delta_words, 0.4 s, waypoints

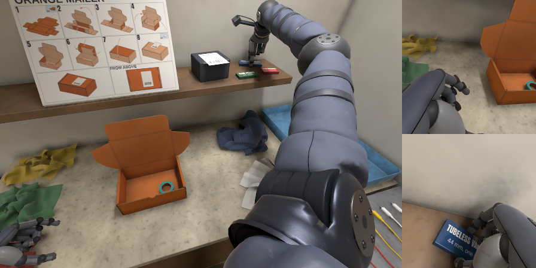R 222 283 801, 0 100 0, 15 0 99, 26, tips 15 19 124, 15 75 125, 6 43 73, -9 41 65, -21 39 59. L -381 495 151, 62 72 31, 44 0 -90, 47, tips 15 -4 125, 16 -88 126, 6 -44 74, -10 -41 66, -22 -39 60. Base. Head -48 42. Camera 1467, 0 67 74, 100 0 0

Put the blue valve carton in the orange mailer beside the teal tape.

R up 18 near 4 tipaway 0 close 16t501509499i501490499m500500496r499500495l501500496 L right 0 open 1t500500500i500500500m500500500r500500499l500500500 B500500500
